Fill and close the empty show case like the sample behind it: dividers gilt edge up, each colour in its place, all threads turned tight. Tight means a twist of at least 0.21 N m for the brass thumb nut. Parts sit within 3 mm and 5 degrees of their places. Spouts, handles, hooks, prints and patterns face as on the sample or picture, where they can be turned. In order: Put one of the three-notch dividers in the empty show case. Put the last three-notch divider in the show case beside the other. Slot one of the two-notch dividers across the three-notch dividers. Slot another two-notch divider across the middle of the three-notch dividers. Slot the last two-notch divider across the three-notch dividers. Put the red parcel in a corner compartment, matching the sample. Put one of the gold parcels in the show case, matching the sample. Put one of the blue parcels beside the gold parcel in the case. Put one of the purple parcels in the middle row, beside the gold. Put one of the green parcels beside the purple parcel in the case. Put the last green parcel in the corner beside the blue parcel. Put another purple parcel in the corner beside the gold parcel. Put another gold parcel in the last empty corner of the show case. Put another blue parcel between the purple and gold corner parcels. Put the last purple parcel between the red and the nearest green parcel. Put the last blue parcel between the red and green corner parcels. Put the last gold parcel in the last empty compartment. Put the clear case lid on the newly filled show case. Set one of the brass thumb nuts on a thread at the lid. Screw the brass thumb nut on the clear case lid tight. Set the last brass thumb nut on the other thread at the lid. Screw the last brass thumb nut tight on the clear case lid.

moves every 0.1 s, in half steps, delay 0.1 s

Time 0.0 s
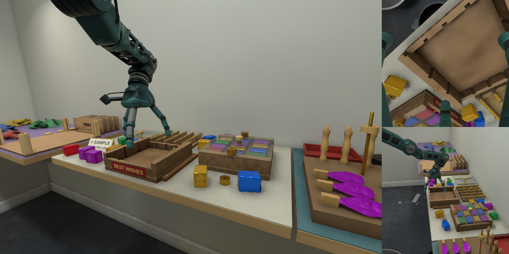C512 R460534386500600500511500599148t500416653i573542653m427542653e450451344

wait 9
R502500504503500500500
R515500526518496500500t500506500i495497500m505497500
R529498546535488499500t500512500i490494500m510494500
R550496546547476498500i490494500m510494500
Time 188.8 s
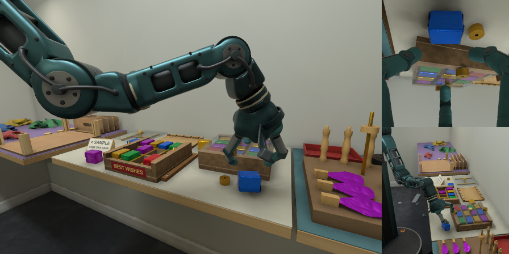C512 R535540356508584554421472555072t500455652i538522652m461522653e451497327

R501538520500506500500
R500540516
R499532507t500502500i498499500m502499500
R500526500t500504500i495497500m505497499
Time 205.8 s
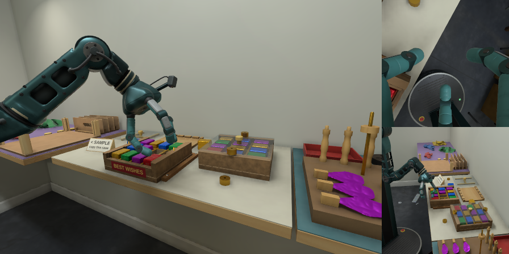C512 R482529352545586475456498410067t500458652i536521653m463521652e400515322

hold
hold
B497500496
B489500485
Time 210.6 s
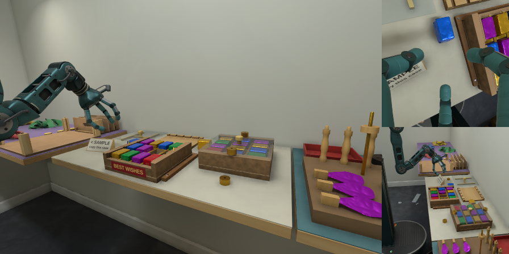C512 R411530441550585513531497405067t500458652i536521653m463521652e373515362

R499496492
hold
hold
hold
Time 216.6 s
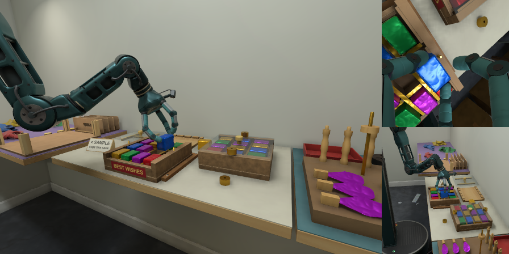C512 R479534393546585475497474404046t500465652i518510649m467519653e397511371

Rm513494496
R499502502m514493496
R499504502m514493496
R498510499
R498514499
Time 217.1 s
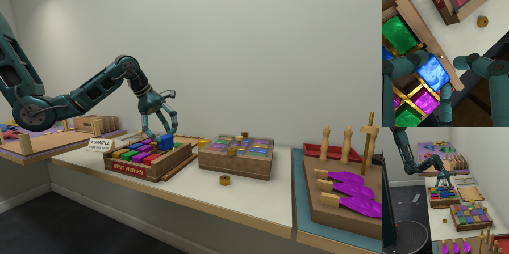C512 R479535393547585475497474404046t500465652i519511649m467519653e396511370

R500520500m514493496
R500524500m514493496
R500526500m514493496
R500524500m514493496
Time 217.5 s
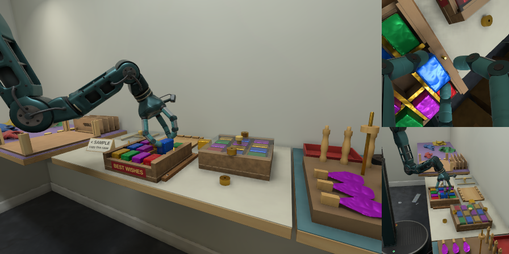C512 R479539393546585475497474404046t500465652i519511649m467519653e395512370

R500522500m514493496
R500518500m514494496
R500510500m514494496
Rm514494496
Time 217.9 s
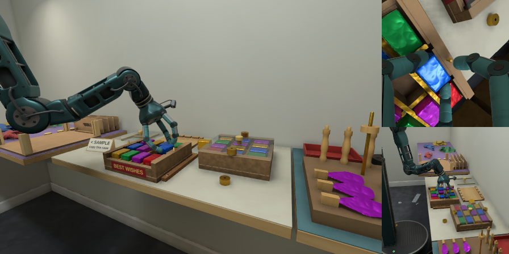C512 R479544393546585475497474404046t500465652i519511649m467519653e393512369

Rm515494496
Rm515494496
Rt500508498m511495497
Rt500503499m504498499
Rt500499500m499500500
Rt500499500i501501500m499501500
Rt500498500i502501500m499501500
Ri503501500
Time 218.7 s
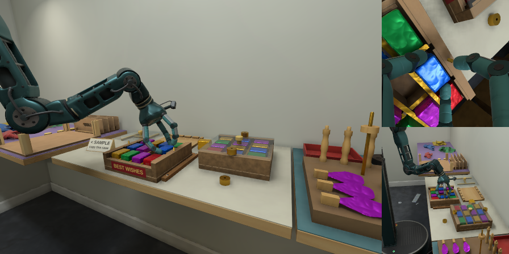C512 R479544393546585475497474404050t500462652i519511649m465520653e393512369

Rt500498500i503502500m498501500
R500496500t500498500i506503501
R500492500t500499500i511506503m499500500
R500480500i511506503m501499500
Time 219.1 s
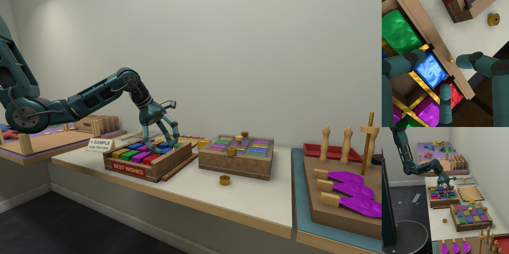C512 R479543393547585475497474404057t500460652i525514650m464521653e394512369

R503470505i509505502
R523472528498498499500i505503501
R548478555498496496500t500503500i499500501m503498500
R565486575498494493500t500502500i498499500m503498499
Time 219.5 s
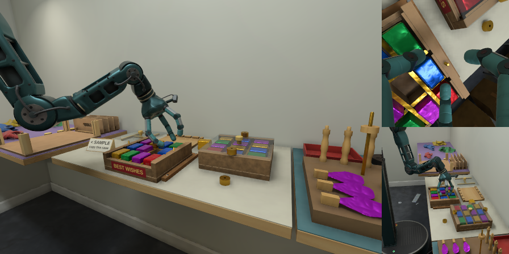C512 R484537399548584475498473404062t500461652i533519652m466520653e400510373

R571494583497494492500t500506499i492496499m508495498
R573500587496492489500t500501500i499500500m502499500
R573502587495492488500t500505499i495497499m506497499
R571504586495492488500t500499501i502501501m498501501
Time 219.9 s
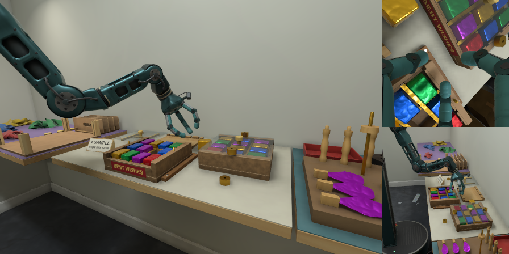C512 R501537417555580475500470405052t500465652i529517652m470517652e413502384

R571508583496492489500
R557516568498494493500
R542520550500496494500
R522514524
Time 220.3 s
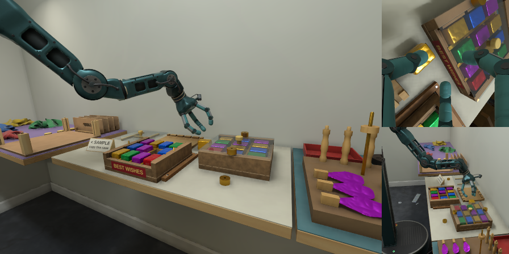C512 R513540432560576475502467406054t500464653i530517653m469518653e423491394

R508504507
hold
hold
hold
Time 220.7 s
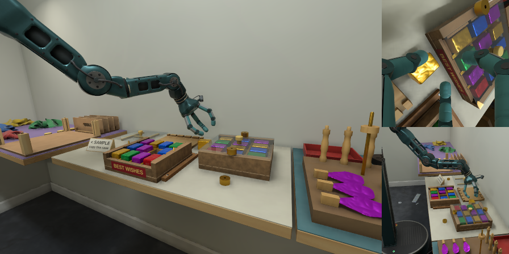C512 R514540433561575475502467406054t500464653i530518653m469518653e424490395

hold
R500502500
R500502500
hold
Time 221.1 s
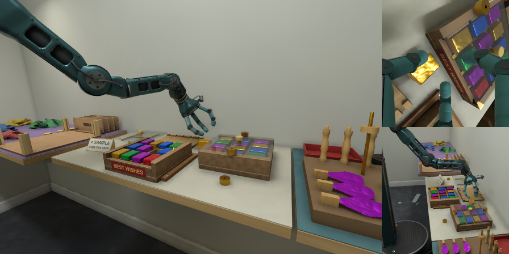C512 R514540433561575476502467406054t500464653i530518653m469518653e424490395

hold
R501522498500502500500
R501542498
R501540498
R500528500t500503500i498499500m502499500
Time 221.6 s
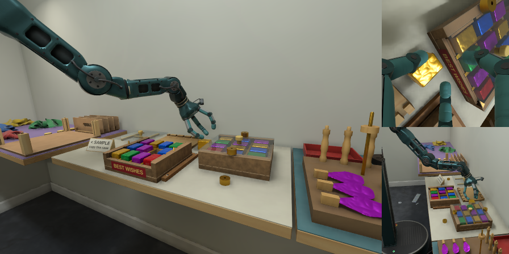C512 R515546433561575475501467406055t500464653i530518653m469518653e425489395

R498524499t500505499i495497499m505497499
R498520499t500503500i498499500m502499500
R500510500t500506500i496497500m506497500
Ri496498500m504498500
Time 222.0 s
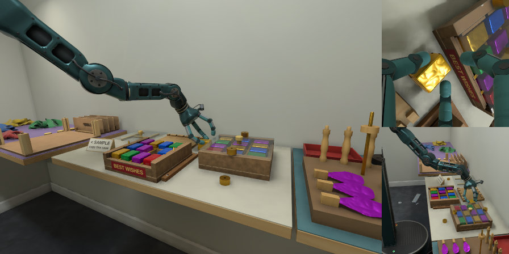C512 R515551433561575475501467406047t500468653i527516652m472516652e425489396

R500500500t500505500
Ri496498500
Rt500501499i496498500m501500500
Rt500505498i496498498m506497498
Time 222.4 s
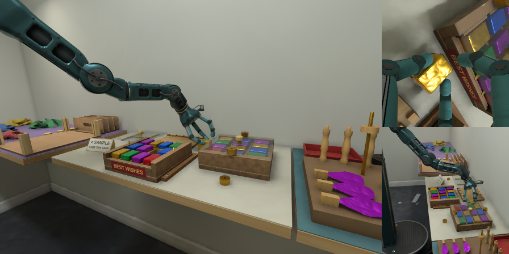C512 R515551433561575475501467405040t500472653i523513652m474515653e425489395

Rt500509497i492495496m511494496
R500498500t500512496i489494495m515491494
R500484500i491495496
R500468500497498497500t500511496m515492494
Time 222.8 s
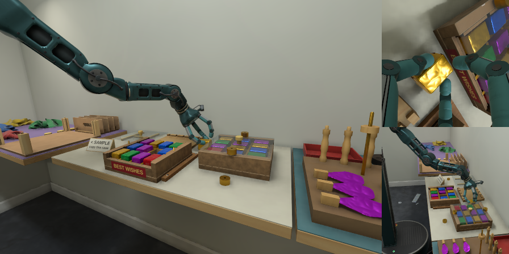C512 R515550433561575475502467406031t500473652i514508648m476514652e425489395

R496454499488484487500
R490446496477466472500
R485448493468454464500
R482456487461448463500
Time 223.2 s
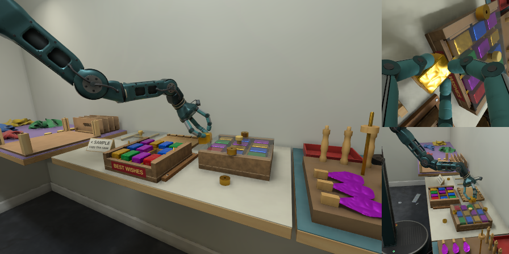C512 R514540432575563478512456411028t500473652i511506647m476514652e416497391

R478466483456448462500
R476474482455448463500
R475478481452448466500
R474482478450450469500
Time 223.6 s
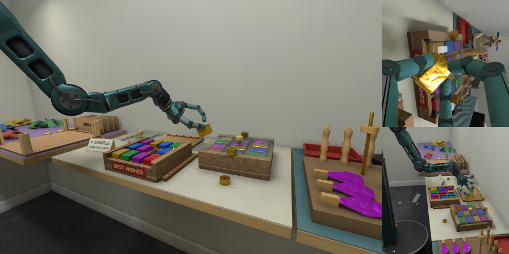C512 R509532429595533500527422444028t500473652i511506647m476514652e404506383

R473486479448450471500
R473488479449448474500
R476492479446450477500
R477494477445450478500
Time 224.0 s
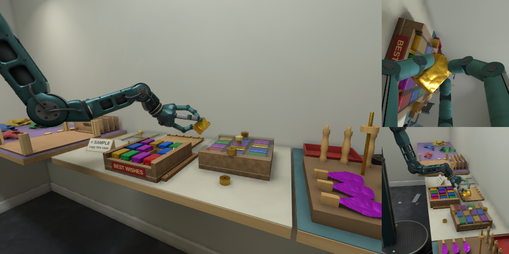C512 R503529425595520523524404483028t500473652i511506647m476514652e396511375

R476494479445448481500
R475494481445448484500
R475496481445448487500
R476496479444448488500
